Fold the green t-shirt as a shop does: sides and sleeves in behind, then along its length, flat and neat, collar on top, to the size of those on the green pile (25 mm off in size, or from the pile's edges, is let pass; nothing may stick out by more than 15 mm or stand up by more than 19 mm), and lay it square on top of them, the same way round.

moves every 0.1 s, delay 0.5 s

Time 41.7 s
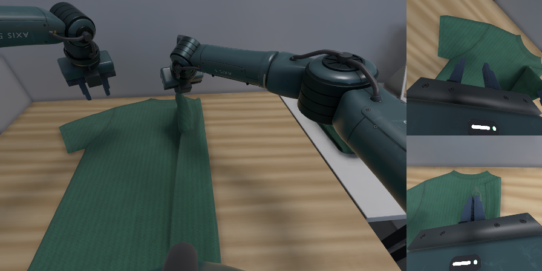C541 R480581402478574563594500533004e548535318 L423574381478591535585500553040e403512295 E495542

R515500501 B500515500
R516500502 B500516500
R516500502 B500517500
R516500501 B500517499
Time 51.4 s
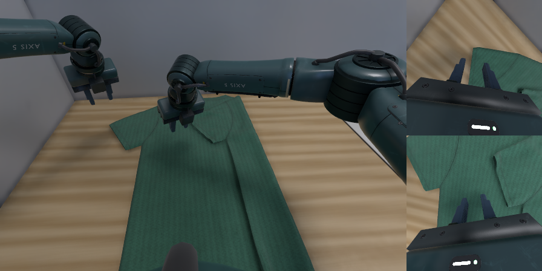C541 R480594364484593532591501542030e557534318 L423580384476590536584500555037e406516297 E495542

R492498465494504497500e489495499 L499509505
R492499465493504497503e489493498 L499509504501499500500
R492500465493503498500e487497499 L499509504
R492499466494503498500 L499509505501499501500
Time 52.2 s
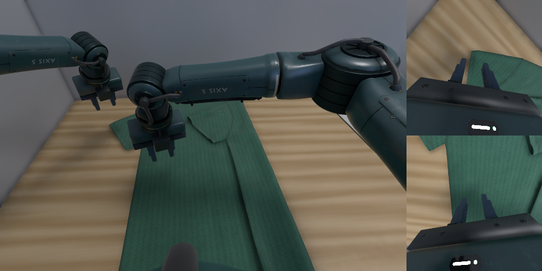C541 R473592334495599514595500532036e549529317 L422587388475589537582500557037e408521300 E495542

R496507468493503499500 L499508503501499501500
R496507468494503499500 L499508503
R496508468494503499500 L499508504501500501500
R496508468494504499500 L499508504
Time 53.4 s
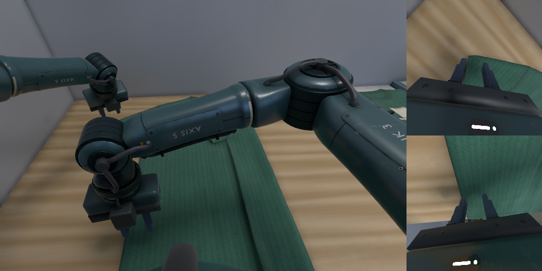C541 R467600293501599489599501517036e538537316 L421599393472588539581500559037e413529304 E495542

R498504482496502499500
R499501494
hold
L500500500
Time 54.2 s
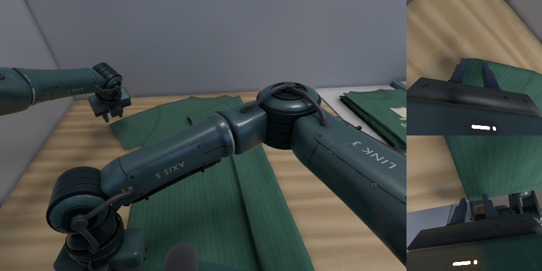C541 R464606271502597474600500509036e530544314 L420605396470587540580500560037e417534305 E495542

R501508499 L500509499
R501509498 L500509499
R501508498 L500508499e497509500
R500505499
hold
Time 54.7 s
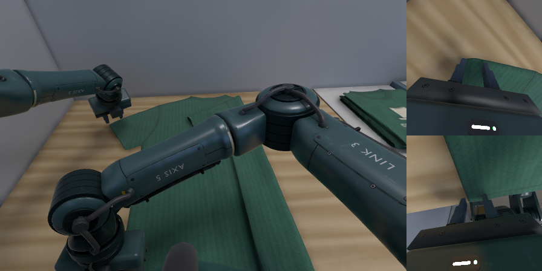C541 R464607271502597474600500509036e530545314 L420606396470587540580500560037e417535305 E495542

L500500500
hold
hold
R500501500 L500502500
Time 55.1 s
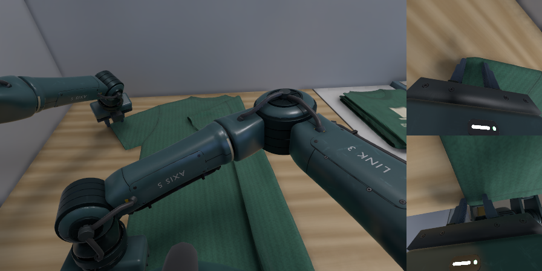C541 R464611270502597474600500509036e530547314 L420610395470587540580500560037e416537305 E495542

R500502500 L500503500
R500503500 L500503500500500500497
R500503500 L500503500
R500503500 L500504500
hold
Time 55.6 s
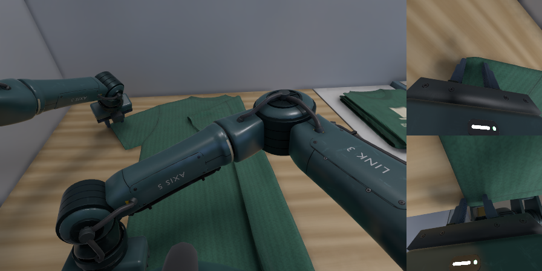C541 R464611270502597474600500509036e530547313 L420611395470587540580500560037e416538305 E495542

hold
L500505500
hold
L500504500
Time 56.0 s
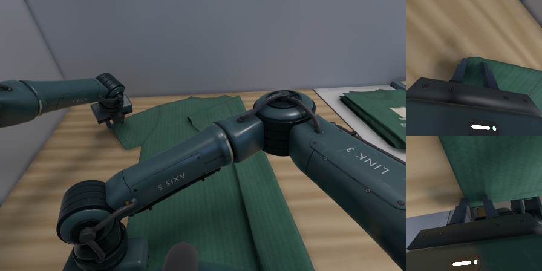C541 R464612270503597474600500509036e530547314 L420611396470586540580500560035e416539306 E495542

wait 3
R501503500 L501504500
R502503500500500501493 L501504501499500499495
R503502501 L502504502
R503503501499500500490 L503504502500500500492
R502503501
R502503501500500500494 L502505501500500500496
R503503501
R502503501500500500495 L502504501499500499494
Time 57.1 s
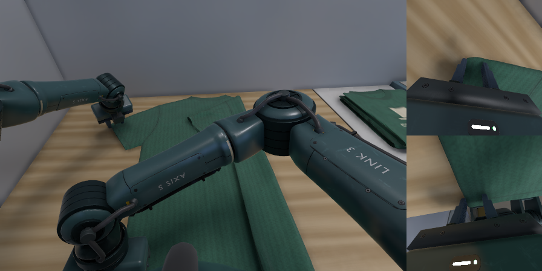C541 R464612270502597475600500509034e530547314 L420611396470587540580500560031e417539306 E495542

R503503501 L502504501
R503503501500500500494 L502505501499501500495
R503503501 L503505502
R502502500500500500497 L503505502500500500497
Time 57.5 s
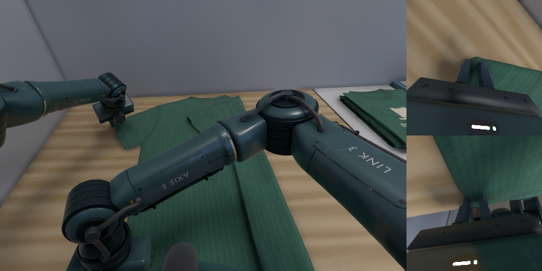C541 R465612270502597474600500509019e531547314 L421611396469586540580500560020e418539306 E495542

R503503501 L503505501
R502503501500500500495
hold
L501504500
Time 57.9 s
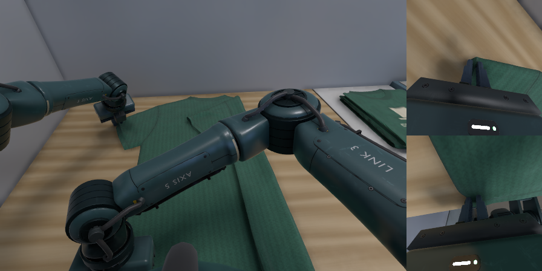C541 R466612270502597475600500509009e532547315 L421611397470586540580500560010e420540307 E495542

L501505500499500499490
hold
hold
hold
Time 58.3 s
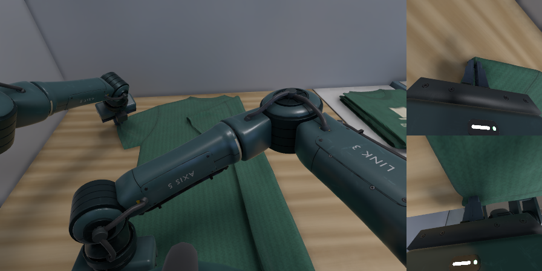C541 R467612270502597475600500509000e533547315 L422611398469586540580500560006e420540307 E495542

hold
L501504500
L501505500
hold
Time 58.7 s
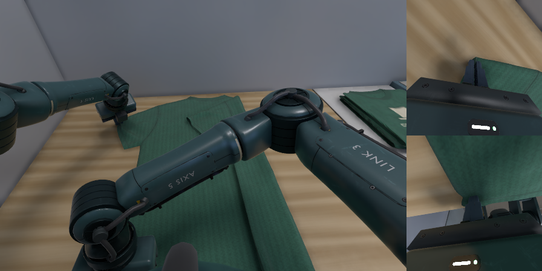C541 R467612270502597475600500509000e533547315 L422611398469586540580500560004e420540307 E495542

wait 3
R500499501
R500497501499501500500
R500495501
R499495501499500499515
R498497502
R498499502500500500530
R498500502
R498500502500500500527
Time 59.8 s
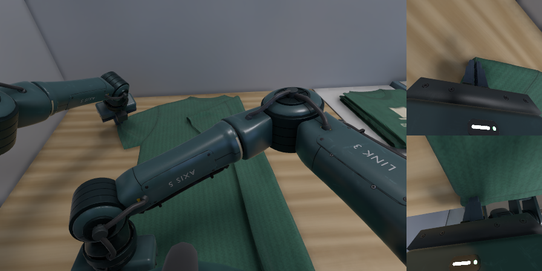C541 R467610270502597474600500508000e533546315 L422611398469586540580500561004e421540307 E495542

R498500502
R498500502
hold
hold
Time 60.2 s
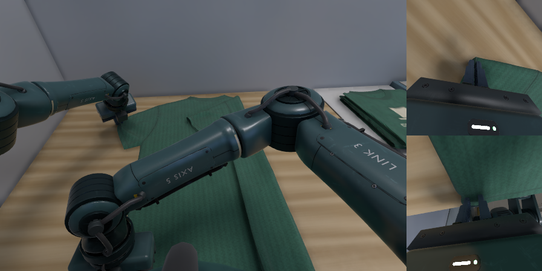C541 R466610271502596474600500509028e533546315 L422611398469586540580500561004e421541307 E495542

hold
R500504500
R500507500
R499505501501500501500
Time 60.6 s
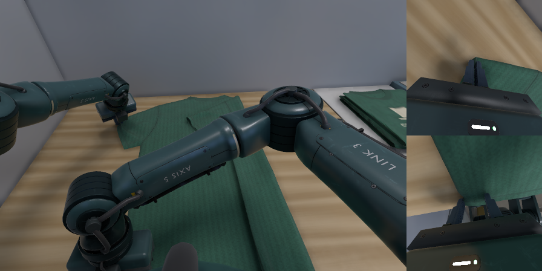C541 R466610272503596474600500509046e532546315 L422611398469586540580500561004e421541307 E495542

hold
R500501501500500500500
hold
hold
R500501500
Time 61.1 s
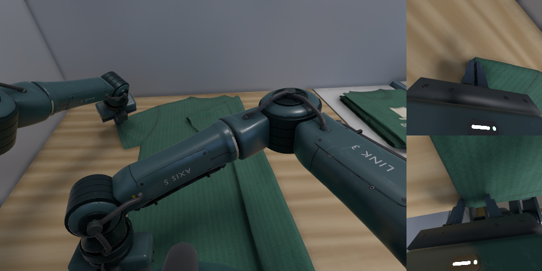C541 R466611272502596474600500509046e532547314 L422611398469586540580500561004e421541307 E495542

R500503500
R500504500
R500504501
R500505501
hold
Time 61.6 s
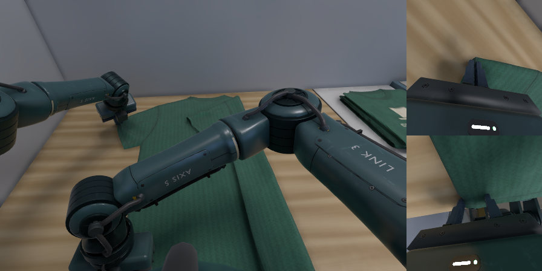C541 R466611272502597474600500509046e532547314 L422611398469586540580500561004e421541307 E495542

R500504501
hold
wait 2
R501503501
R501503501500500501494
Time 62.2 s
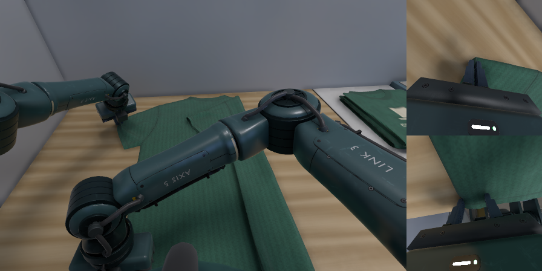C541 R465612272503597474600500509046e532547314 L422611398469586540580500561004e421541307 E495542

R502504501
R502504501500500500490
R501504501
R501503500500500501496
hold
R501504501499500500495
R501503501499500500500
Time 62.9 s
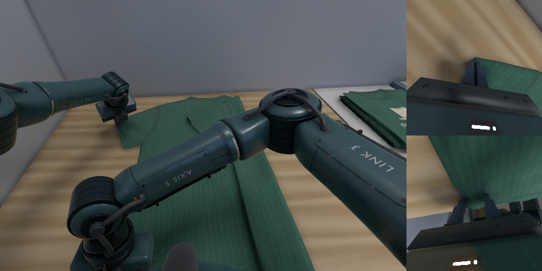C541 R466612272502597474600500509040e532547315 L422611398469586540580500560004e421541307 E495542

R501503501500500501496
R501504501
R501504501500500500495
R502504501
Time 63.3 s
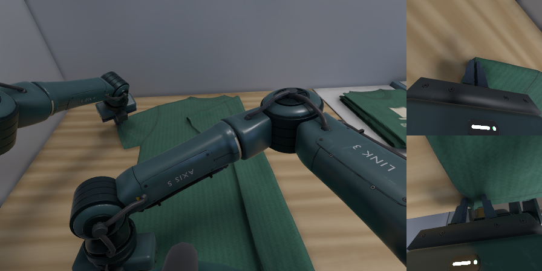C541 R467612272502597475600500509032e533547315 L422611398469586540580500561004e421541307 E495542

R501503500500500500496
R502503501
R501504501499500501494
R501504500
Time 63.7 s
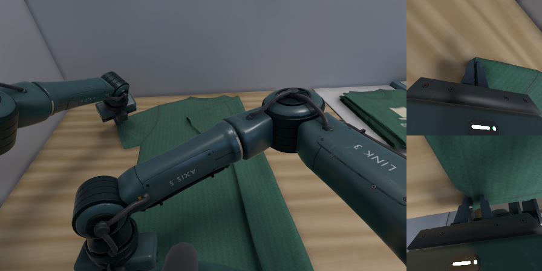C541 R467612272502597475600500509024e534547315 L422611398469586540580500560004e421541307 E495542

R501504500500500500497
R501503500
R501503500500500500497
R502504500
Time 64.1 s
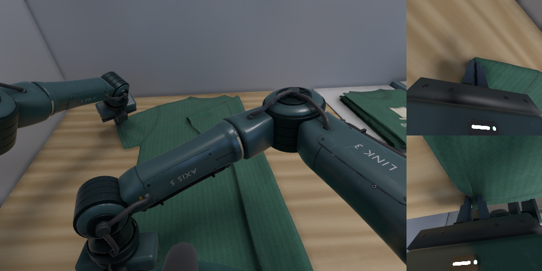C541 R468612272502597475600500509016e534547315 L422611398469586540580500561004e421541307 E495542

hold
hold
hold
R501503500500500500490
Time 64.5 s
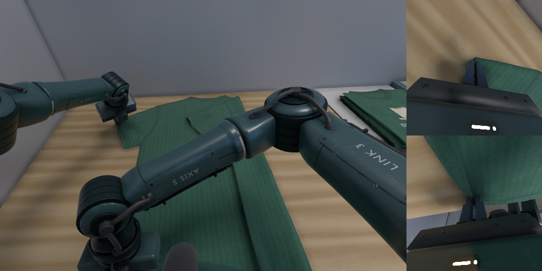C541 R468612272502597475600500509008e535547315 L422611398469586540580500560004e421541307 E495542

hold
R501504501
hold
hold
hold
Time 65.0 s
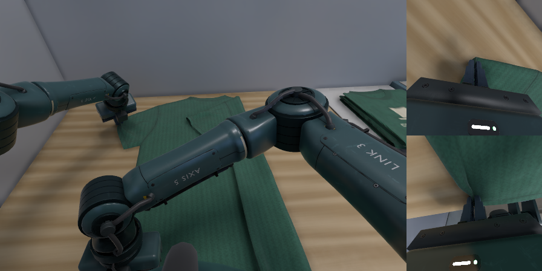C541 R469612272502597475600500508005e535547315 L422611398469586540580500560004e421541307 E495542

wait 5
R501504500499500499500 L506499500500502500500
R501503500 L511493501500504500500
L512488502500504500500
L513486502500504500500
R501503500500500499500 L513486501501504500500
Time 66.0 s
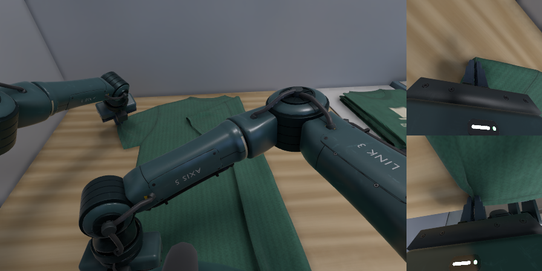C541 R469612272501597475600501508004e535547315 L422611398469586540580500560004e421541307 E495542

L513487501501504500500
R501502500 L514485502501505500500
L518484502501506500500
L519483502501506501500
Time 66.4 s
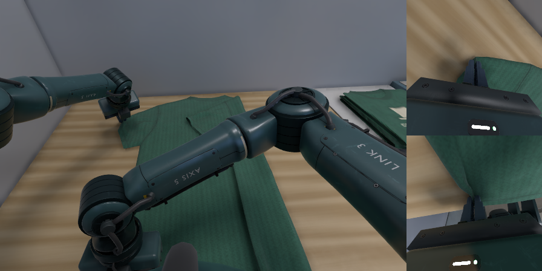C541 R469612272502596474600500508004e535547315 L427608398471586542582500557004e421538307 E495542

L520482502501506501500
R501501500 L520482502501506501500
L519482502501506500500
R501501500 L519483502501506500500
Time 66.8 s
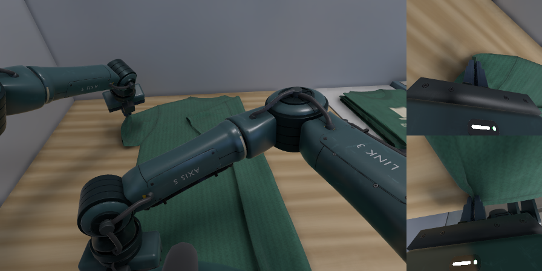C541 R469612272503596474600500508004e535547315 L433601398474586545586499551004e421534306 E495542

L519483502502505501500
R501500500 L520483502502506501500
L520482502501506500500
L519482502501506500500
